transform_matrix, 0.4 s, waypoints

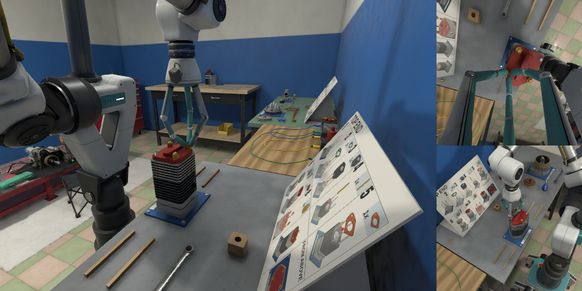R 326 12 194, 0 -1 -100, -98 18 0, 9, tips 0 -11 198, 9 6 198, -10 5 198. Camera 611 -451 392, -37 86 -36, 92 39 -2
matrix: -0.178 -0.984 -0.004 0.326 -0.984 0.178 -0.007 0.012 0.008 0.003 -1.000 0.194; gripper: 0.009; thumb: 0.000 -0.011 0.198; index: 0.009 0.006 0.198; middle: -0.010 0.005 0.198

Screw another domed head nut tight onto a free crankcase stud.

matrix: 0.739 -0.673 -0.004 0.326 -0.673 -0.739 -0.012 0.013 0.005 0.012 -1.000 0.194; gripper: 0.015; thumb: 0.000 -0.014 0.199; index: 0.012 0.007 0.199; middle: -0.012 0.007 0.199
